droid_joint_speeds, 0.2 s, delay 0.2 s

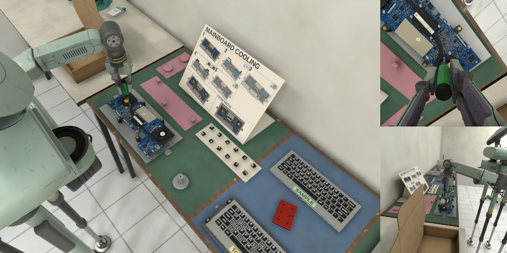R joints -101 103 73 118 70 98 111, 539 256 144, 0 0 -100, -75 67 0, 20. Torso joints 617. Base. Camera 223 -519 974, 38 45 -81, 77 -64 0

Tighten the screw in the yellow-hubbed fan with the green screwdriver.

[0.00, 0.03, -0.05, -0.03, -0.05, 0.03, -0.03, 1.00, 0.000, 0.000, 0.000, 0.00]
